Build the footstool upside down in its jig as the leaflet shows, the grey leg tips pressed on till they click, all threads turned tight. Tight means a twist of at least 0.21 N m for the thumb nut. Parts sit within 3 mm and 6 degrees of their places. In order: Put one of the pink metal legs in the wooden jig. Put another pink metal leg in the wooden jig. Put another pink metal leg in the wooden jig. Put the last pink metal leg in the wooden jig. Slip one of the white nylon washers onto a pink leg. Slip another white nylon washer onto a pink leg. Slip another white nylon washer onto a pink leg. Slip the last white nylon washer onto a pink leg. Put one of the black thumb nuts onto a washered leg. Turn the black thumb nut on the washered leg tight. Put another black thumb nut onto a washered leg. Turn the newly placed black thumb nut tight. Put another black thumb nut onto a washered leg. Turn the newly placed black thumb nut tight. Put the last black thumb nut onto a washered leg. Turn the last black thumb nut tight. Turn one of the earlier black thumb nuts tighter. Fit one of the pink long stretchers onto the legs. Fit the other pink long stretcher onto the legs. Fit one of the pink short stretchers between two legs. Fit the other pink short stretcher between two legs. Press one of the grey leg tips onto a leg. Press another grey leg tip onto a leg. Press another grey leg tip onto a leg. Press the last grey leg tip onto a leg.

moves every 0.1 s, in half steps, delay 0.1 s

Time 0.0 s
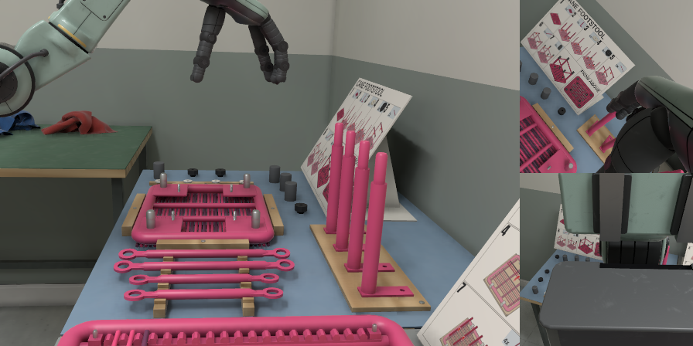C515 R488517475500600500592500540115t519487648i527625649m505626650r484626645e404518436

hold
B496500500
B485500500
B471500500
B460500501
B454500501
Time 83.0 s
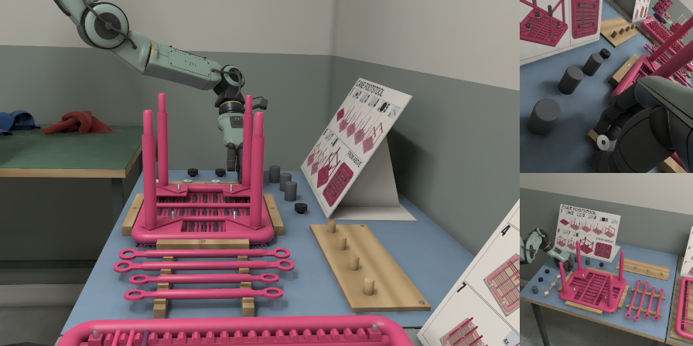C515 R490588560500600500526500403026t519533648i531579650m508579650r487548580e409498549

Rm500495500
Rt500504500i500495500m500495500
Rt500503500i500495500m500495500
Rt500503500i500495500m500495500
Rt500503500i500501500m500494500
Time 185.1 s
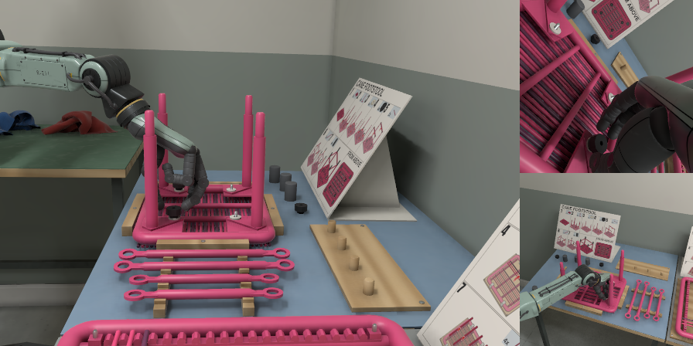C515 R460577477503595470600500510030t520531649i531581650m508581650r487549579e350509520

R500510500500506500500i500494500
Rt499504500i500494500m500496500
R500500500500498500500t499504500i500494500m500496500
R500500500500494500500t500499500i500499500m500496500
R500500500500492500500m500495500
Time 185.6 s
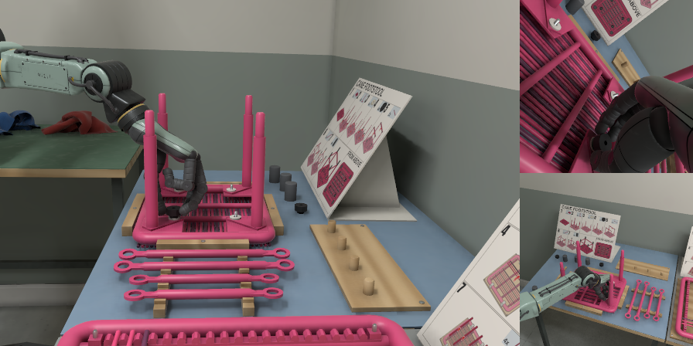C515 R460579477502595470600500508022t519535649i531575651m508576650r487549579e351509520

R500502500500496500500t500509498i499494498m500498499
R498502500500504500500t502524493i498487496m500493496r500500497
R498500500500518500500t502530490i498484495m499490495
R502500500500530500500m499489495r500500496
R502500502500536500500t504530489i497483494m499487494r500500497
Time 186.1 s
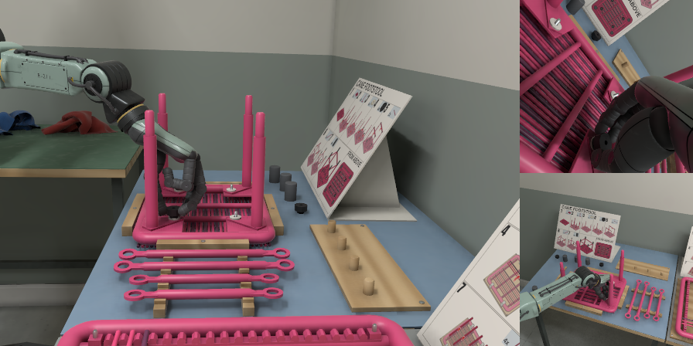C515 R460579477502595470600500505018t519537648i531574650m508575649r487549577e350509520

R502500500500536500500t506534486i496482493m499485493r500500497
R502500500500536500500t507536485i496482493m499483492r500500497
R502498498498536500500t508537484r500500497
R502498498498536502500t508534486i497484494m499484493r500501497
R502498498500538502500t509535486i497483494m499483493r500501497
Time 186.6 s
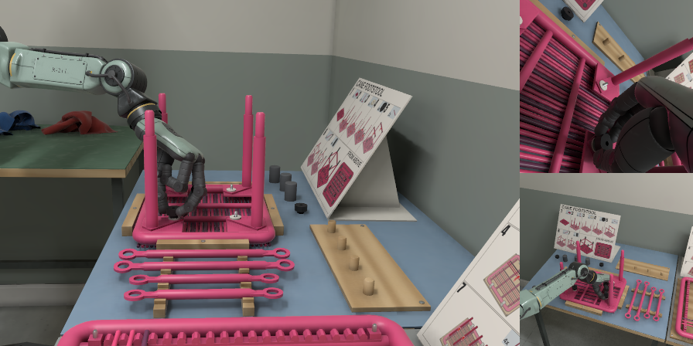C515 R460579477492595471596499472017t516537648i531572650m508575649r487549573e352510519

R502498498500538500500t509536484i497482493m499482492r500501497
R502498498500538500500t509537484r500501497
R501498496500538500500
R501498496498536500500
R502498498498536502500i496484494r500501499
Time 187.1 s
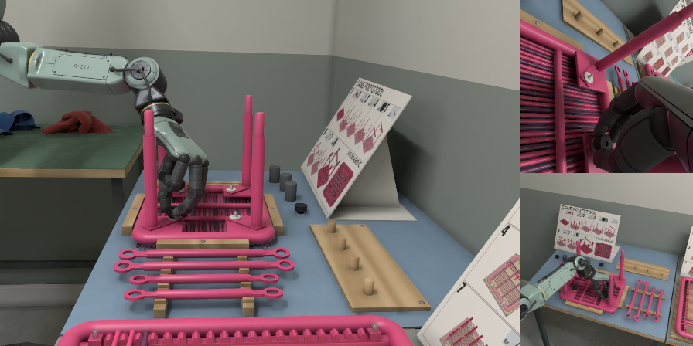C515 R461579477482595476580500440016t516538648i532570649m507575649r487550568e360509517

R502498498500534502500
R500498498500522502500t512536485
hold
Rt514537484
hold
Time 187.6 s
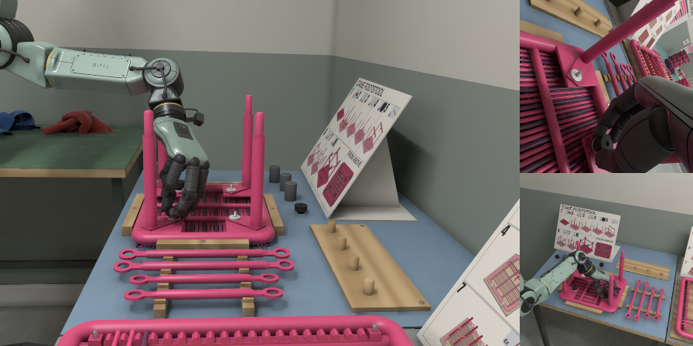C515 R461579477477595480564499424015t514538648i531569649m507575649r487551567e366509517

hold
Rt511528490i497488496m500486494
R498498498500496500500t504510498i499496499m500495499
R496498499500490500500t499500500i500501500m500501500
R496498499500484502500t500499500
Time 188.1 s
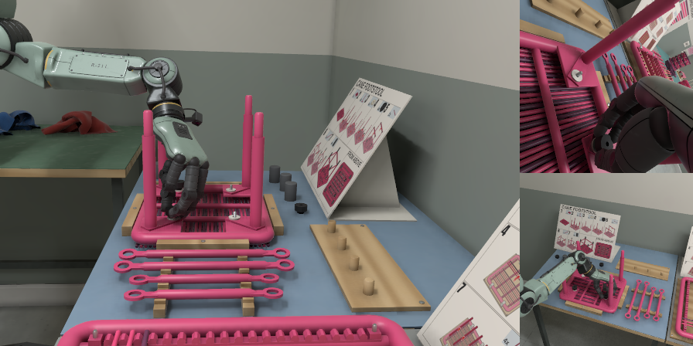C515 R461579477478595479566499425017t515537648i531570650m506576650r487551567e366509517

R496498499500476502500
R496500500500468500500t500500499i500501500m500501500
R496500500500464500500t499499499i500503500m500503500
R496500500502462500500t499497499i500504500m500505500
R496500500502462500500i499504499m500503499
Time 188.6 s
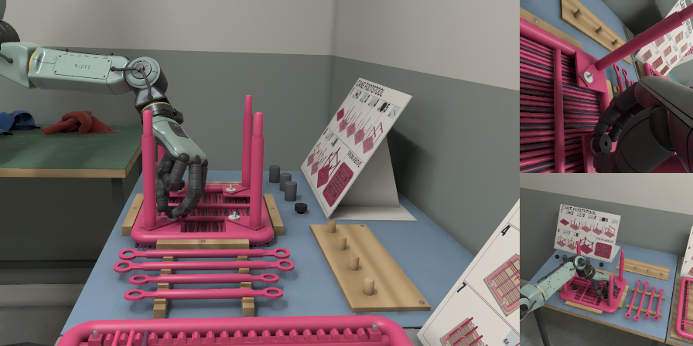C515 R460579477483595474584500445023t515534648i532574650m506578650r487551567e359509517

R496502500500464500500i500502500m500501500
R498500502500464500500t501499500i500502500m500498500r500499502
R496500500500464500500t503500501i500502501m501498501r500498506
R498500500502464498500t504501501r500497509
R498500500502464498500m501500500r500498508
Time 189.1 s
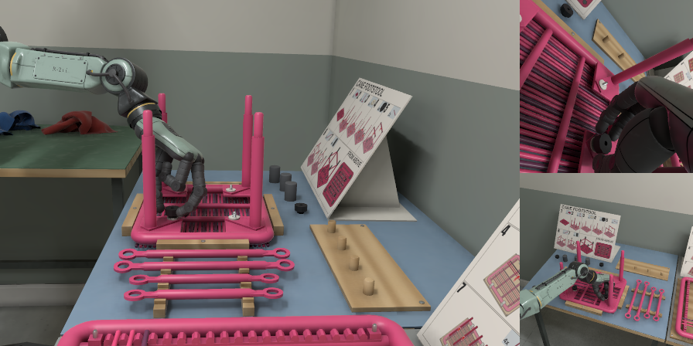C515 R460579477493595470597500477028t516531648i531578650m507579650r487550571e352510519

R496500499500464500500t502501500i499501500m501500500r500499506
R498500498500466500500t502501500i499498500m501498500r500500504
R500500500500474500500t501505500i500494500m500495500
R500500500500484500500t501504500i500495500m500495500
R500498500500488500500t500504500i500494500m500495500
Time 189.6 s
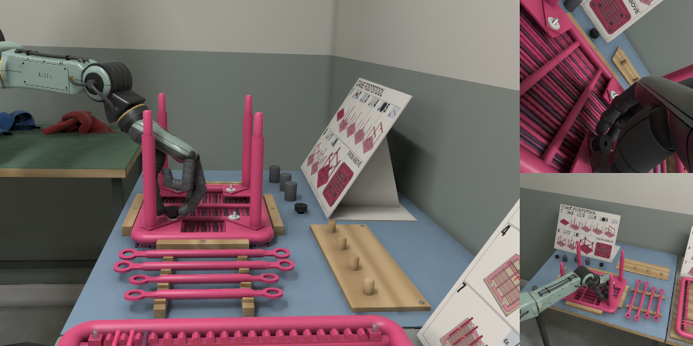C515 R460579477502595469600500507022t519534648i531575650m508576650r487548579e350509520

R500500500500492500500t500501500i500499500m500499500
Rt501514496i499492497m500493497r500500499
R498500498500504500500t503529490i498486495m499487494r500500496
R500500500500518500500t504538484i497482493m499483491
R502500500500530500500m499483491r500500496
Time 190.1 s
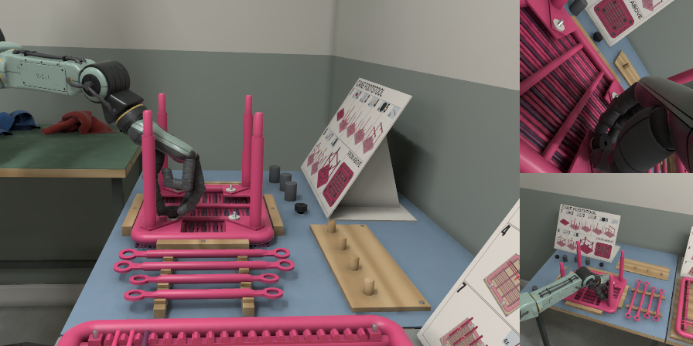C515 R459579476502595469600500508017t520537648i531572650m508574650r487548577e350509520

R502500502500536500500t504536485i496481493m499482492r500500497
R504498500500536500500m499482492r500500497
R504498500500536500500t507536485r500501497
R502498498498538500500t510537485i497484494r500501497
R501498496498538500500
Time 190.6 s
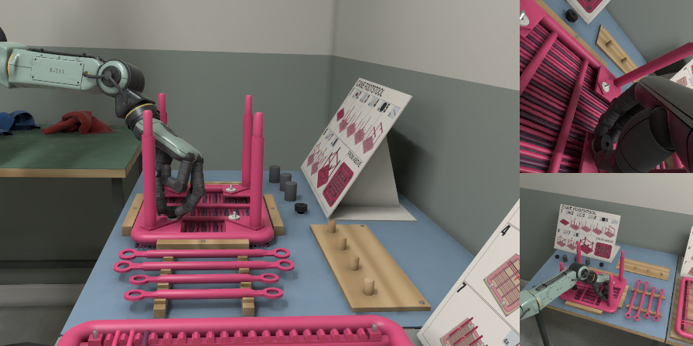C515 R460579477493595471597500475015t514537648i531569649m508574649r487549572e351510519

R501498496500538500500t512537484r500501497
R502498498500538502500
R502498498498538502500
R502498498498538502500t514538484m499481491r500501498
R502496498500538502500
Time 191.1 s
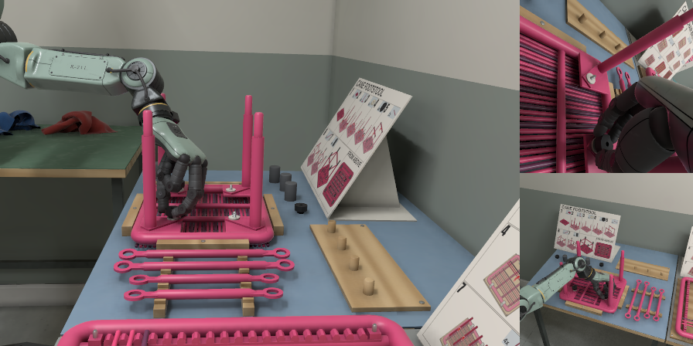C515 R460579477483595475582499443015t513537648i532569649m508574649r487550569e357510518

R500496496500538502500
R500498496500536502500
R500496498500522502500t516538484i496485494r500501500
hold
R498496498498504502500
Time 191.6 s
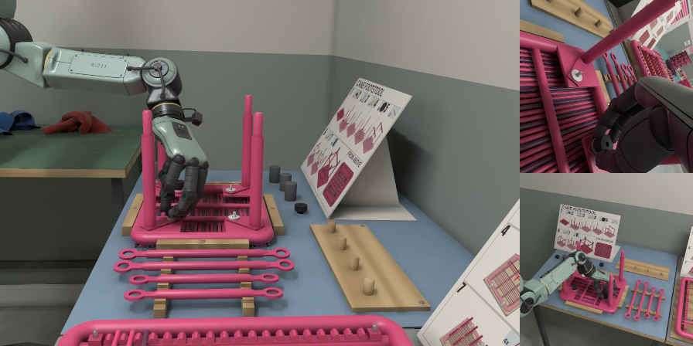C515 R460579477478595480565500424015t513537648i532569649m508574649r487552567e366509517

Rt518539483
hold
hold
R498498498500500500500t514529490i497488496m500486494
R496498499502498500500t505511498i499496499m500495499
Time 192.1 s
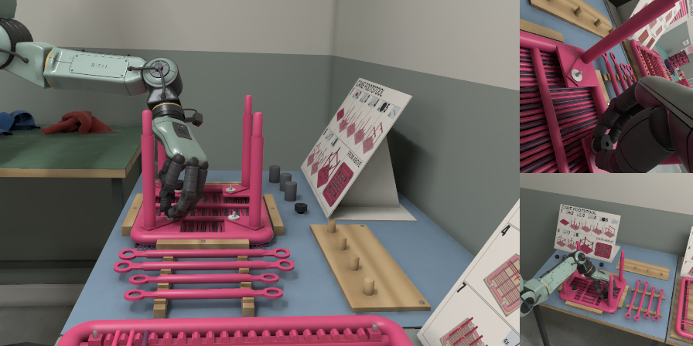C515 R460579477477595479565499424015t514537648i532569649m508574649r487552567e366509517

R496498500500492502500t499500500i500501500m499500500
R496498500500486502500t500499500m499500500
R496498500500476502500m500501499
R494500501500468502500t500500499i500501499m500501499
R494500501500466500500t500498499i500503499m500503499
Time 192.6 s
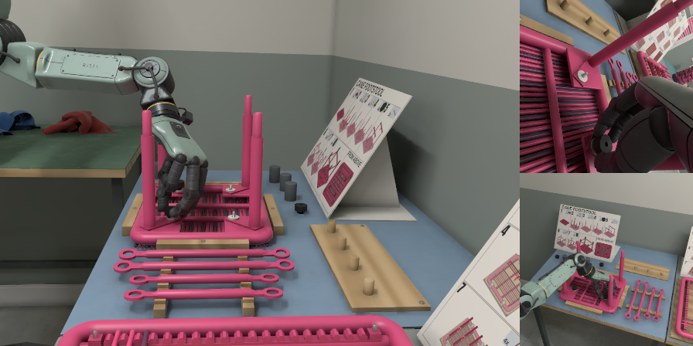C515 R460579477480595477576500435019t514534648i532571649m507576650r487552567e362509517

R494500501500464500500t502496500i500507500m500506500r500498503
R496500500500462500500t504497500i498508500r500497507
R496502502500464500500t504499501i498506501m501502501r500497508
R498500502502464500500t503501501i499502501r500498508
R496500500502464500500t502501501m501498501r500500506
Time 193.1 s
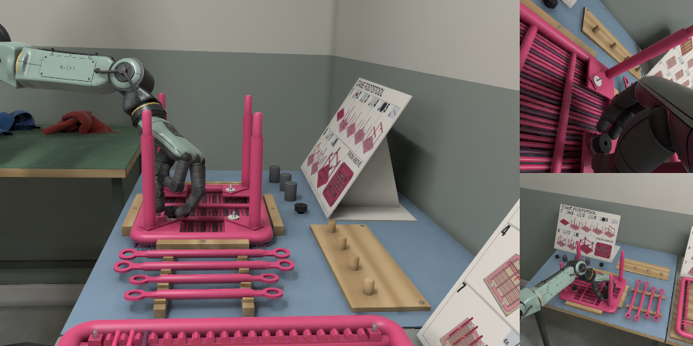C515 R459579477488595471593500464030t517532648i531580649m508581650r487549574e354510518

R498500498500464498500t502501500i500499500m500498500r500500504
R496500500500466498500
R496500500500466500500
R498500500500466500500t500502500i500499500m500498500
R500500498500474500500t500504500i500496500m500495500
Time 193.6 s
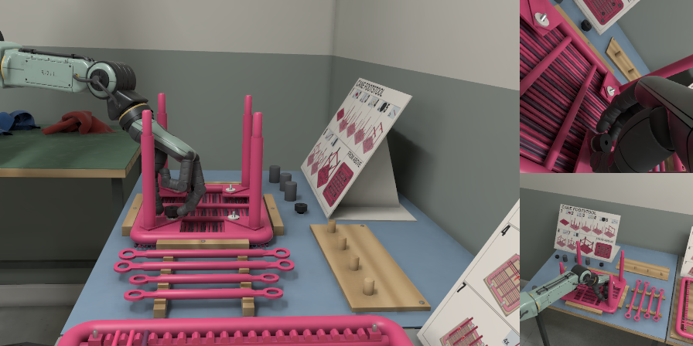C515 R459579477499595469600500497027t519533649i531579650m508579650r487548579e350509520

R500498498500482500500t500504500m500495500
R500500500502488500500t500504500i500496500m500494500
R500500500502492500500t500501500i499500500m500499500
Rt501515496i499494498m500493497r500500498
R500500500500504500500t503529489i498487495m499487493r500500496
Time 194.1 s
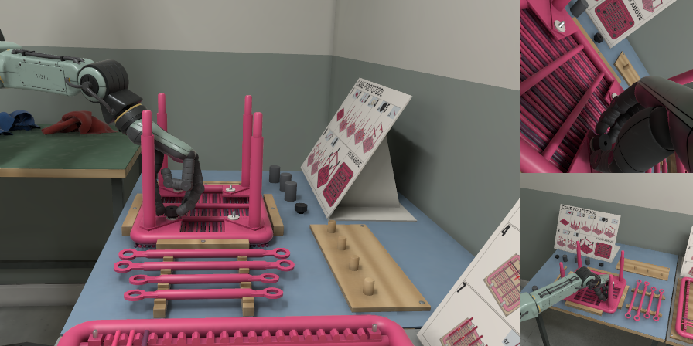C515 R459579477504595470599500511021t520535649i531576650m508575651r487548579e350509520

R500500500500518500500t504538484i498482494m499482491
R502500502500530500500r500500496
R504500501498536500500i497482494m499482492r500500497
R504498500498538500500m499482491r500500497
R504498500500538500500t509537484i497484494r500501497
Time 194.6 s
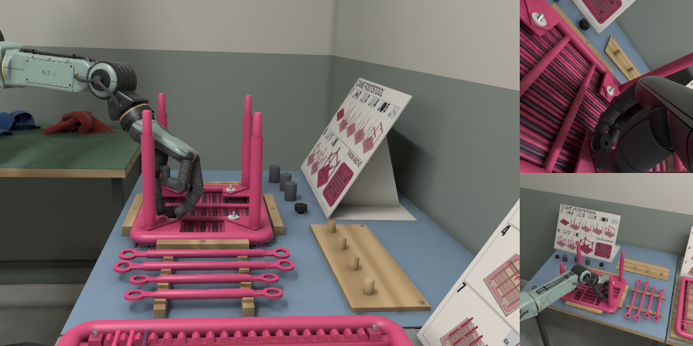C515 R459579477497595470599500488017t515537648i531573649m509574650r487549574e350509520

R502498500500536500500
R502498500500536500500t512538484i497486495m497481491r500501497
R502498498500538502500
R502498498500538502500t515538483i497488495r500501497
R502498498498538502500
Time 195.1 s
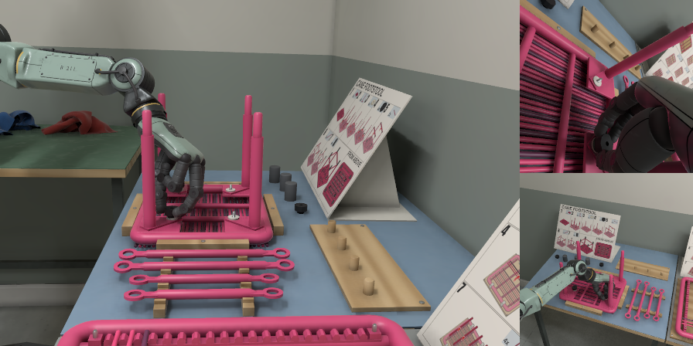C515 R460580477487595473590500456016t512537648i531570648m507575650r487550570e354510518

R502496498498540500500t517539483i497489496r500501498
R501496496498540500500
R503496496500538502500t515536484m501479490r500501499
R501498494500536502500
R500496496498522502500
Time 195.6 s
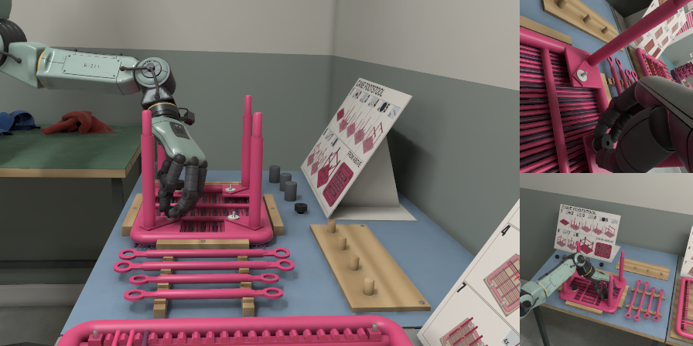C515 R460579477479595479569500428014t514539648i532569648m508576650r487551567e363509517

hold
R500498498500504502500t517537484m497477489
hold
Rt514528490i497492497m498483492
Rt505510498i499497499m500494498
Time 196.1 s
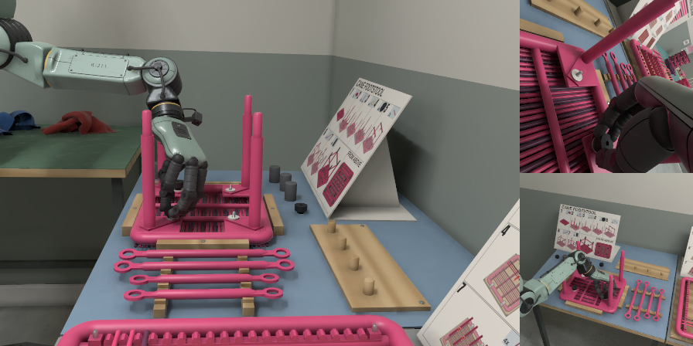C515 R460579477477595480565499424014t514539648i532569648m509576650r487552567e366509517

Rt500499500i500501500m501500500
R498498496m501501500
Rt501500499i500502500m501501500
Rt501500499
Rt501498499i500503500m500503499
Rt503494500i500509501m499506499r500499504
